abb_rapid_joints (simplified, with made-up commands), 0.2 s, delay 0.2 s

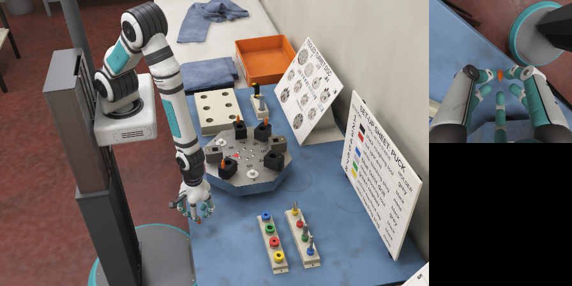R joints 56 35 133 0 13 -131, 263 -296 57, 0 1 -100, 24 97 0, 35, tips 0 -25 147, 24 -8 147, 15 21 147, -15 21 147, -24 -8 147. Torso joints 818. Base. Camera 245 -1310 1192, 7 77 -64, 99 -15 -6
MoveAbsJ [55.5,34.6,132.6,-0.2,13.2,-131.3], v10, fine, tool0;
g_MoveTo 35.2;
Set_thumb [0.0,-25.3,146.9];
Set_index [24.1,-8.2,146.6];
Set_middle [14.7,21.0,146.8];
Set_ring [-15.3,20.9,146.5];
Set_little [-24.4,-7.8,146.7];
Set_torso [818.4];
Set_base [0.0,0.0,0.0];

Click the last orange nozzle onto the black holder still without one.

MoveAbsJ [55.4,36.1,132.1,-0.6,12.1,-130.8], v30, fine, tool0;
g_MoveTo 30.9;
Set_thumb [0.0,-21.3,146.9];
Set_index [21.1,-7.2,146.6];
Set_middle [12.7,18.0,146.8];
Set_ring [-13.3,17.9,146.5];
Set_little [-20.3,-6.8,146.7];
Set_base [-0.1,-0.1,0.0];
